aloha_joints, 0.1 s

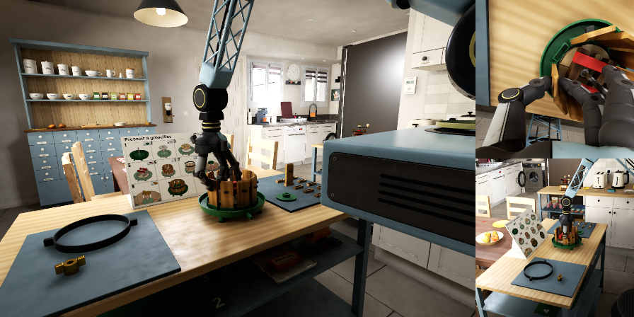R joints -12 40 -5 111 2 25 87, 688 84 125, 7 -3 -100, 17 -99 4, 9, tips 0 -17 175, 30 95 176, 0 15 177, -30 95 176. Torso joints 610. Camera 8 475 360, 79 -58 -19, -59 -81 -2
[-0.218, 0.703, -0.085, 1.937, 0.035, 0.438, 1.527, 0.06, 0.000, -0.017, 0.175, 0.030, 0.095, 0.176, 0.000, 0.015, 0.177, -0.030, 0.095, 0.176, 0.610]

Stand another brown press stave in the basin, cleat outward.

[-0.204, 0.682, -0.069, 1.937, 0.009, 0.458, 1.543, 0.22, 0.000, -0.030, 0.176, 0.030, 0.114, 0.166, 0.000, 0.027, 0.177, -0.030, 0.112, 0.167, 0.610]
